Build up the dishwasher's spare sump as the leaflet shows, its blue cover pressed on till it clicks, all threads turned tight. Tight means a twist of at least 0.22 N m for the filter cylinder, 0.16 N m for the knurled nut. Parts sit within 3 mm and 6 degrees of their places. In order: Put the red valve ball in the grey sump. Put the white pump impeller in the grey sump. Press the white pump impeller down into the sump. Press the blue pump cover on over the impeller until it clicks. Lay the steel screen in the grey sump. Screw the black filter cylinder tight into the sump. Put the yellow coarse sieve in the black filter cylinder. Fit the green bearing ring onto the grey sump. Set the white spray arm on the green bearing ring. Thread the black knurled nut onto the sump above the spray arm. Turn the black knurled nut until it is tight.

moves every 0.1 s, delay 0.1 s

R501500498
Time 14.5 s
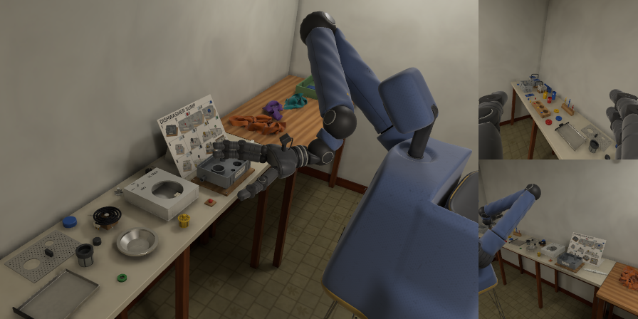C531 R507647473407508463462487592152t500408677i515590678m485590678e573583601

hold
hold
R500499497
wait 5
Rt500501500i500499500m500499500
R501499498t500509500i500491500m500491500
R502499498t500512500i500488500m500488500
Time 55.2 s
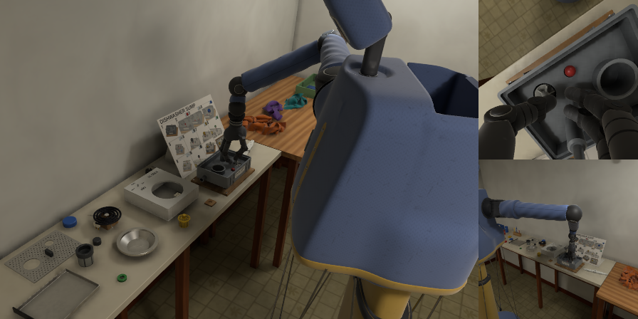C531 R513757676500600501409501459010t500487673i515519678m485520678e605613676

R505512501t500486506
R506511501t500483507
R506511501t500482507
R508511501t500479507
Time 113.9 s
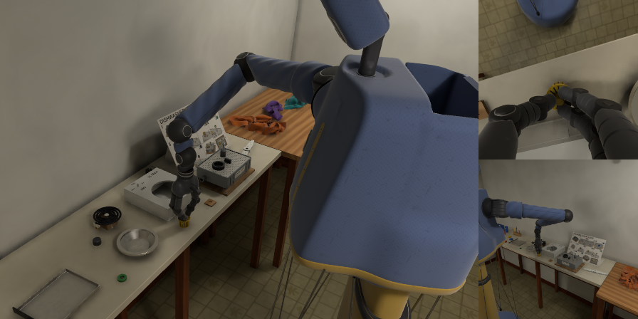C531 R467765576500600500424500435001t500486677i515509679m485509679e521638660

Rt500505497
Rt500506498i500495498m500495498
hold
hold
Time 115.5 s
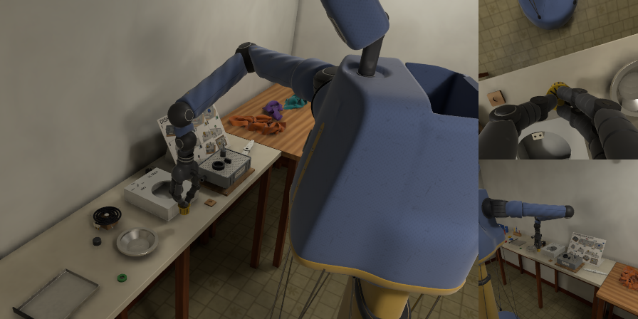C531 R467749576500600500424500435000t500487676i515507678m485508678e521629662

hold
R502499499
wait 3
R502491503501501502500
R505482508502503504500
R509477516503505508500
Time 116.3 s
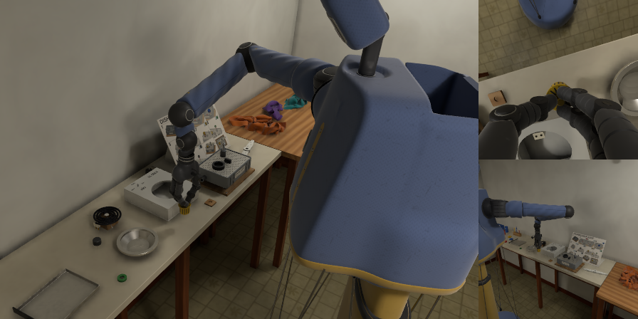C531 R468748577499600500424500435000t500487676i515507678m485508678e523628663

R512476525505506513500
R516478537508508518500
R520483545510509521500
R523489550512510521500e568494519
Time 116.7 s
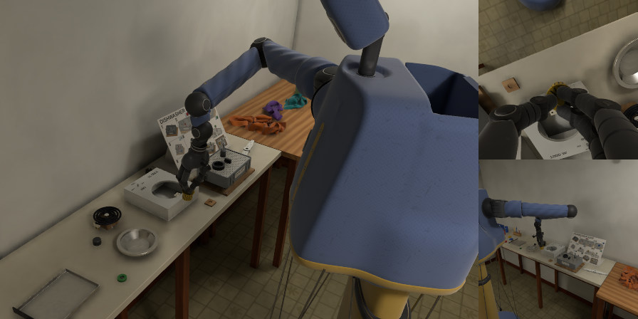C531 R471739586485599506420492441000t500487676i515507678m485508678e540624670

R523494552513510519500
R521498553509510511500
R520499555503510502500
R519498556496510493500
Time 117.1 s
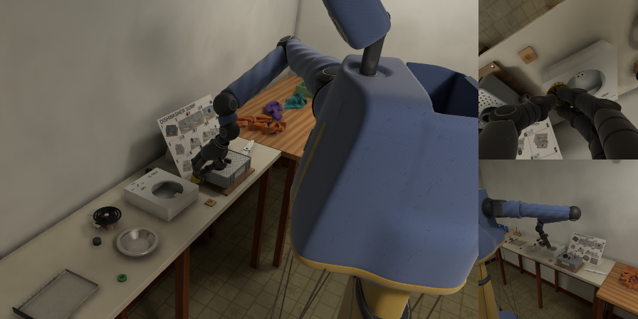C531 R481735611461588528415478452000t500487676i515507678m485508678e567622676

R519497557489510487500
R518497557484510484500
R517498555482509484500
R516498550484508486500
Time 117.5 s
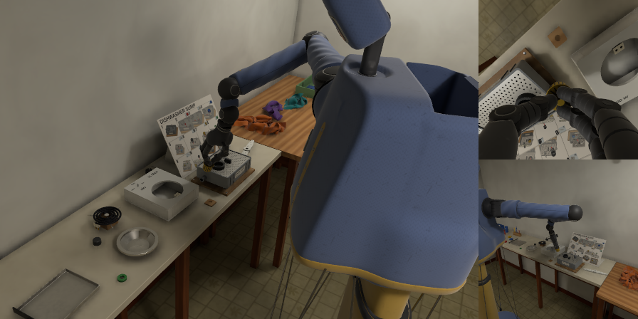C531 R489736633476595522407485465000t500487676i515507678m485508678e591615677

R514499543487508489500
R512502532491506493500
R509504522495504496500
R505503511
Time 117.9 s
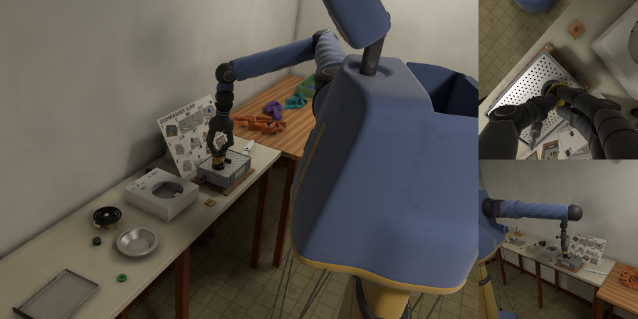C531 R496736655496600499402496480000t500487676i515507678m485508678e599613677

hold
hold
hold
hold
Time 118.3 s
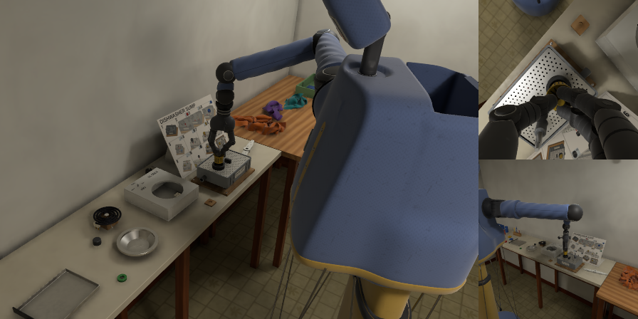C531 R497737658498600498402498482000t500487676i515507678m485508678e599613676

hold
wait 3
R501506498
R501514498
R501518499
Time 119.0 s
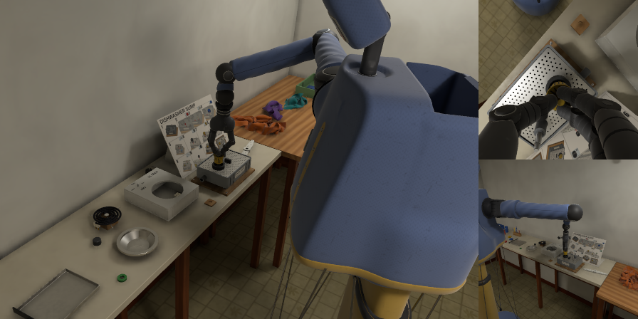C531 R497739658498600498402498481000t500487676i515507678m485508678e598613677

R501519500
R501517499
R502514498
R502507498
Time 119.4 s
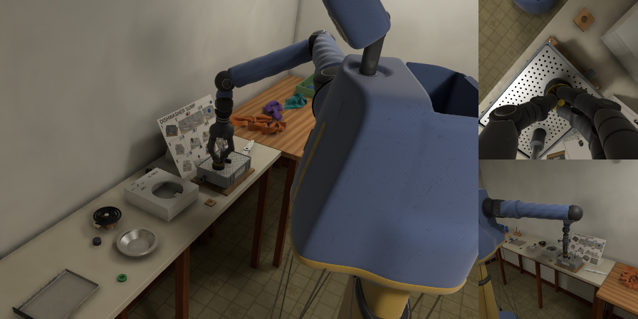C531 R497747658498600498402498481000t500487676i515507678m485508678e595614677

R501501499
hold
hold
Rt500503498i500498499m500497498
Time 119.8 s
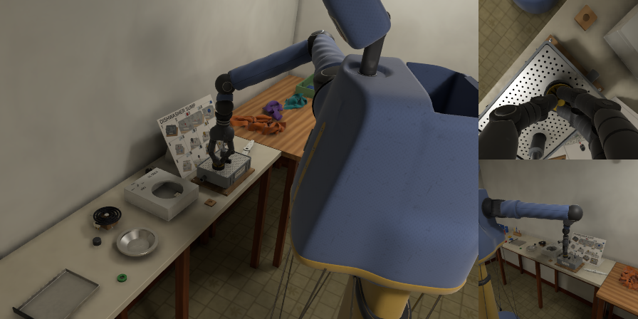C531 R498749658498600498402498481000t500488676i515507678m485508678e595615677

Rt500497500i500505500m500504500
Rt500491500i500513500m500511500
Rt500489501i500515501m500514501
Rt500489501i500515501m500513501
Ri500508501m500507500
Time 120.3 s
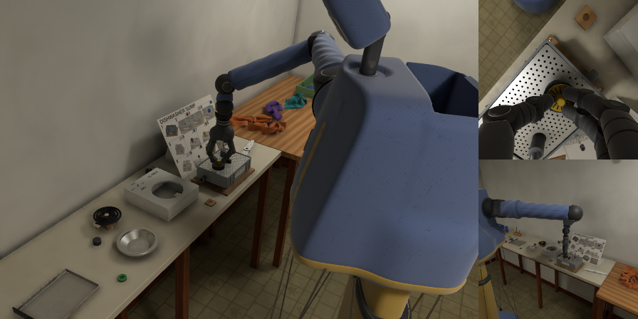C531 R497750658498600498402498481012t500481676i515516677m485516678e595615677

Rt500498500i500503500
hold
R501494499i500499500
R501485499m500499500
R501479498
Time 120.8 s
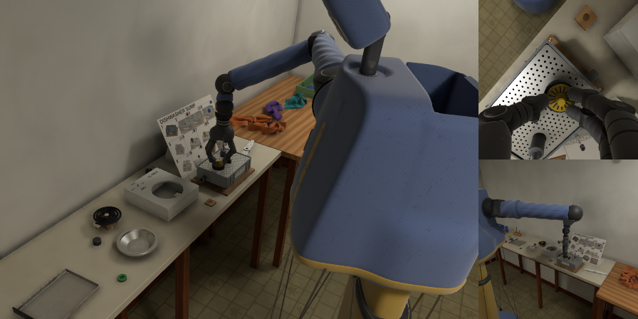C531 R497749658498600498402498481025t500475676i515523678m485523678e595615677

R501476498
R501480498
hold
R501497499
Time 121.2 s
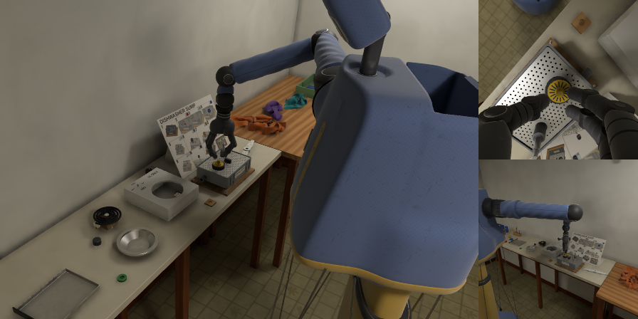C531 R497741658498600498402497481025t500475676i515523678m485522678e598613677

hold
hold
Rt500497501i500503501m500504501
Rt500481506i500519505m500520505
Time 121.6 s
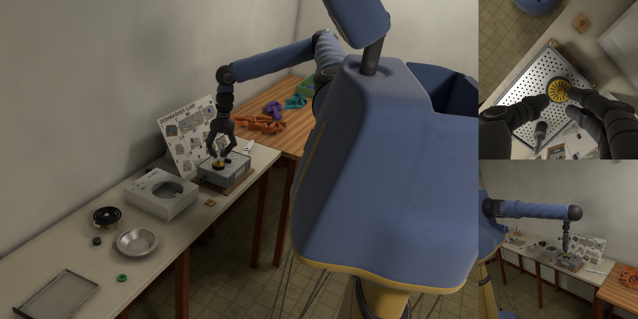C531 R497740658498600498402498481025t500475676i515523678m485522678e598613677

Rt500456506i500544505m500538505
Rt500446501i500553501m500556501
Rt500454495i500549495m500551495
Rt500473494i500531494m500533494
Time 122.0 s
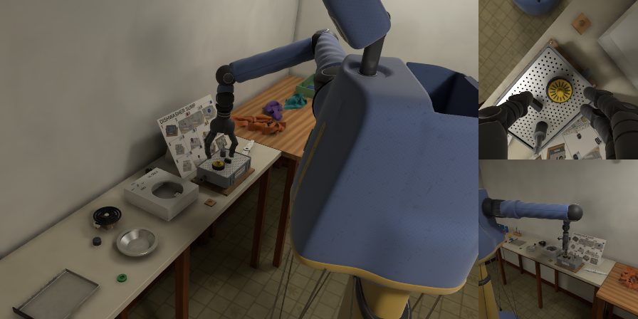C531 R498740658498600498402498481079t500447683i515550684m485548683e598613677

Rt500484496
hold
Rt500496499
R497499494502499501500t500509500i500492500m500492500
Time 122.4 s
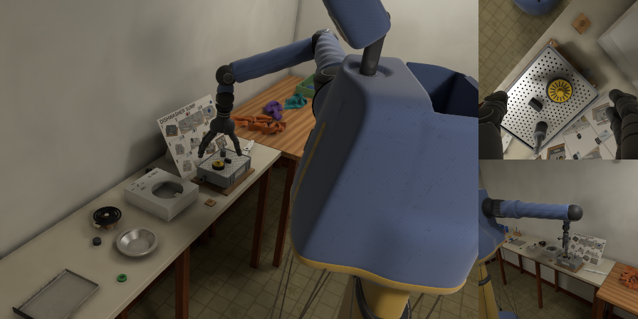C531 R497740658498600498402498481152t500407677i515590678m485590678e598613677

R491499485504496502500t500513500i500488500m500488500
R484500475507492505500m500489499
R478501467511490508500t500509499i500490499m500489499
R473502460514488511500t500507499i500490499m500489500
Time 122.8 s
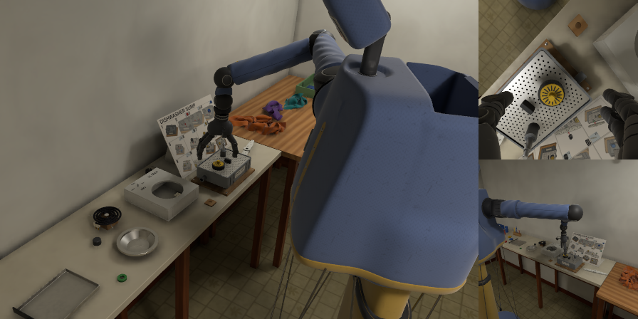C531 R493740653494600504403495475137t500419677i515579679m485578678e595614677

R469503454518486514500t500507499i500489499m500487500
R467504449519485516500t500506500i500489500m500487501e462511500
R466504448518484517500t500507500i500488500m500488500e460512499
R465503449514484514500t500508500i500487500m500488500e458514496
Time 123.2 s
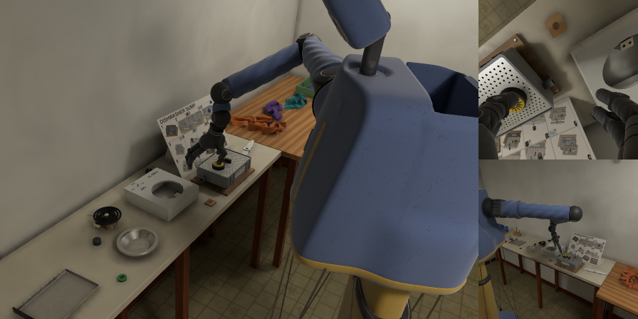C531 R479742635474593524412487454116t500427676i515567678m485564678e580619677

R466504451509484508500t500509500i500488500m500489500e457515494
R466503452505484503500t500509500i500488500m500488498
R465503451503484501500t500509500i500488495m500488493
R467503450502485500500t500509500i500488490m500488488
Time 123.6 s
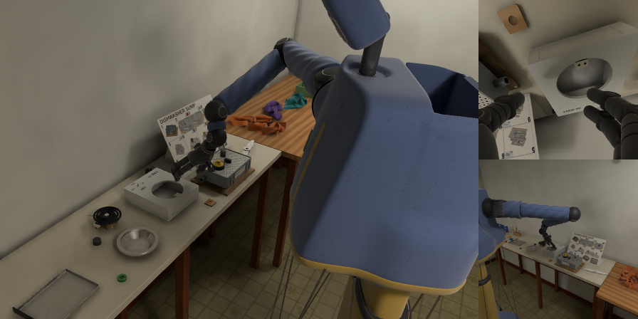C531 R463744614455584529428485432092t500437677i515552678m485551678e558625675

R469503448502485500500t500510500i500487483m500487484
R471503447502484500500t500509500i500488487m500489489e460511485
R474503446502484500500t500512493i500496493m500496494e460508484
R478502444502485500500t500512488i500496497m500497498e459509482
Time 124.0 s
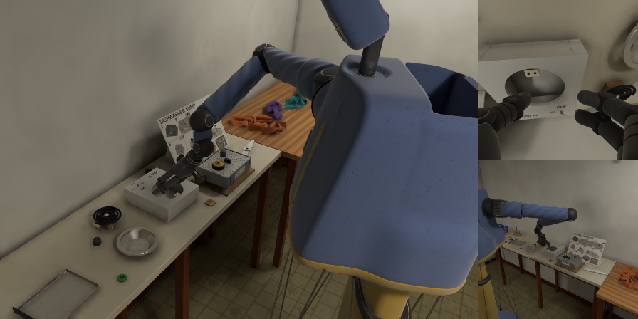C531 R450746596450584522443487419067t500447677i515537665m485535664e537631668

R481503442502485500500t500512484e460511480
R484503442502484500500t500511489i500501500m500499499e464511479
R486503441502484500500t500507498i500497498m500494498
R488503440503484500500t500497503i500499500m500499500
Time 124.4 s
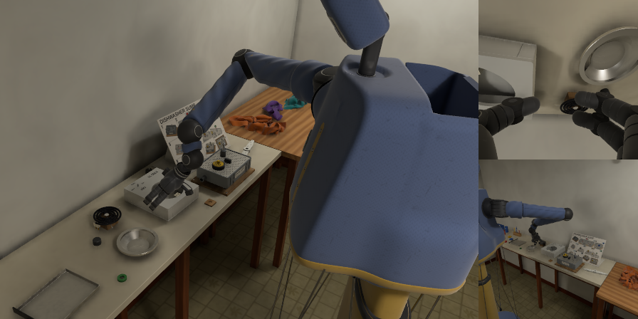C531 R438749569446583512466491406045t500464661i515532660m485531660e517635659

R490503441503485500500t500500498e464512473
R489502441502485498500t500501496m500502501e462506470
R488502441502485494500t500502497m500501500e457501464
R488502440503484488500t500507497i500493498m500494498e455505458
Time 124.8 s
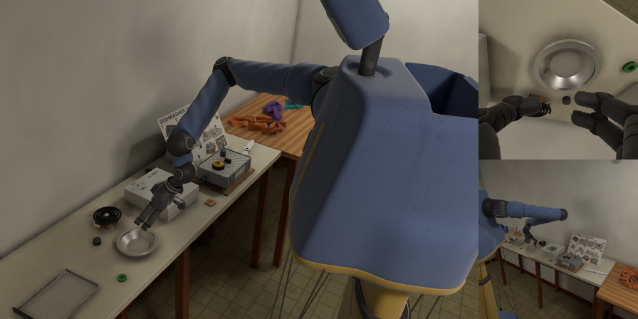C531 R433751546445583504486495401043t500465661i515531660m485529660e498640645

R488503443503485482500t500502499i500499500m500501500e454502452
R488504445504486479500i500501500e451496445
R487506448505487479500i500503501e452494440
R488510450505487479500e458503437
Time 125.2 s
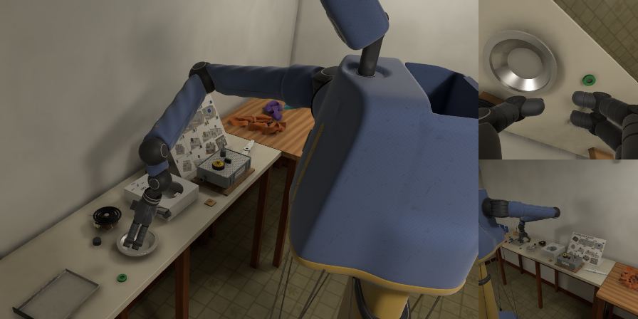C531 R427753519466594496511500401037t500469658i515529659m485529659e476640624

R490519459505487480500e465501442
R492527471504488484500e472501447
R494527484503491490500e483505463
R498523493502495495500
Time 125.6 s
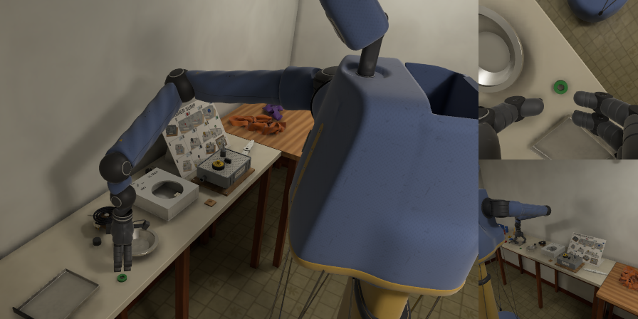C531 R423760503493600498528500404039t500469658i515530660m485531660e460640599

R500513498501497498500
R500503499500499500500
hold
R501499499
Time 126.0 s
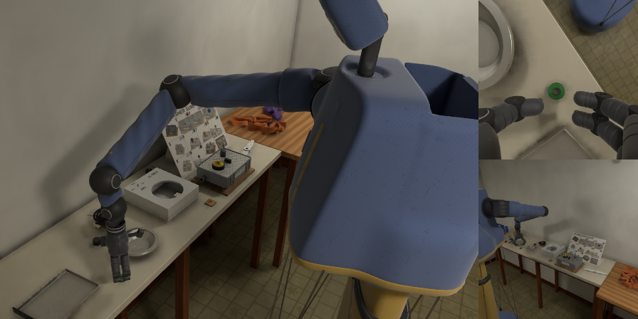C531 R422769500500600500535500406039t500469658i515530660m485531660e458643593

R501500499
R502506501
R502513502
R503518503
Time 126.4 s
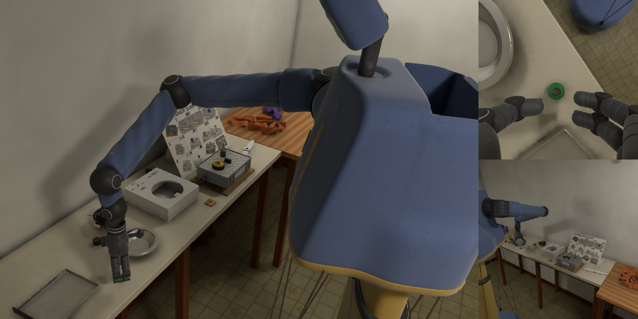C531 R422770500500600500535500406039t500469658i515530660m485531660e458644593

R502518502
R502516501
R502512499
R501506499
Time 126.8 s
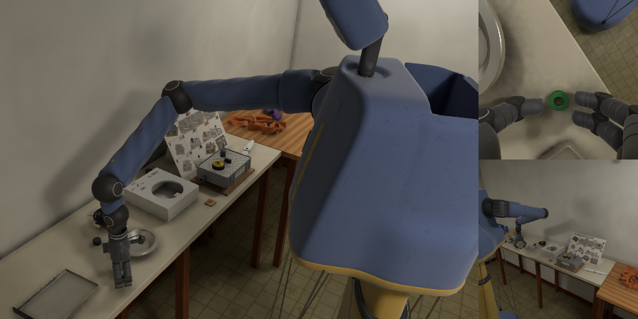C531 R422777501500600500535500406039t500469658i515530660m485531660e459648593

hold
hold
hold
Rt500506500i500495500m500495500
hold
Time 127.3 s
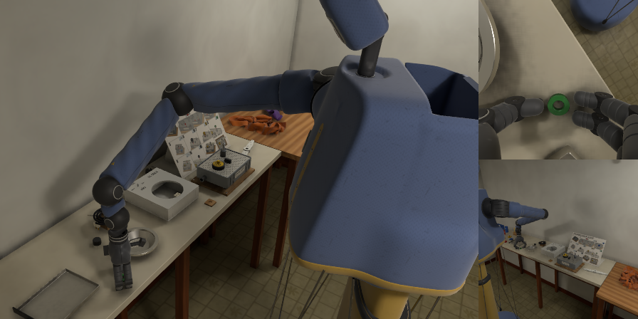C531 R422780501500600500535500406039t500469658i515530660m485531660e459650593

Ri500495500
Rt500503500i500495500m500495500
Ri500495500m500495500
Ri500495500m500495500
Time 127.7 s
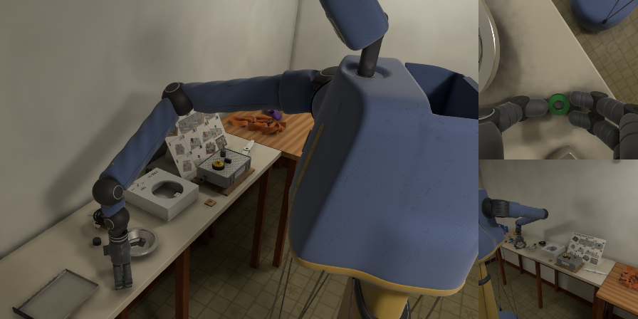C531 R422780501500600500535500406027t500475658i515524660m485525660e459650593

Rt500502500i500495500m500495500
Rt500503500i500495500m500495500
Rt500500501i500499500m500495500
Rt500500499m500500499
Rt500502499i500498499m500499499
